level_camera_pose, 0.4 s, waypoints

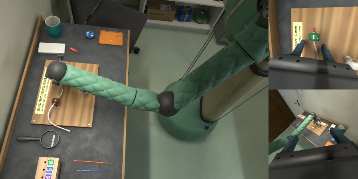R 162 536 910, -60 51 -62, -72 0 70, 110. L -227 1052 603, -13 92 36, 96 21 -18, 57. Camera 1108, 12 87 47, 99 -14 0
R540634477440551438428500570110 L443763401487592536596521482057

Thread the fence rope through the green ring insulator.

R541634477440551438428500570110 L444763414462592501592538498057
